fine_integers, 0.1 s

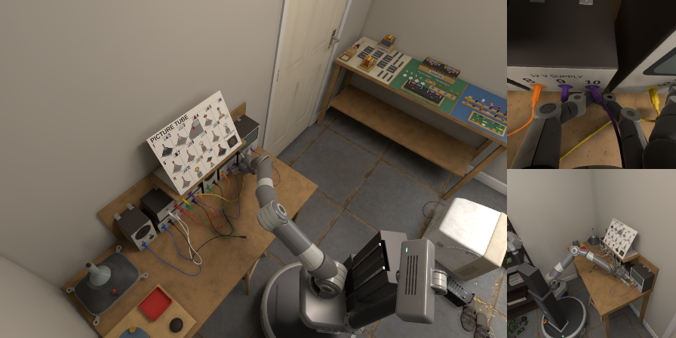R 553 -619 44, 54 -38 -75, -58 -82 0, 0, tips 0 -8 171, 30 127 155, 0 7 176, -30 127 154. Camera 449 423 1460, 0 -59 -81, -99 -10 7
55318,-61850,4440,26199,-8317,9988,0,0,-769,17139,3034,12702,15468,0,736,17591,-3034,12691,15443

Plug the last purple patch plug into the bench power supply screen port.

55225,-61837,4432,25912,-7864,9911,527,0,-2269,17539,3034,12435,15706,0,2136,17791,-3034,12391,15743
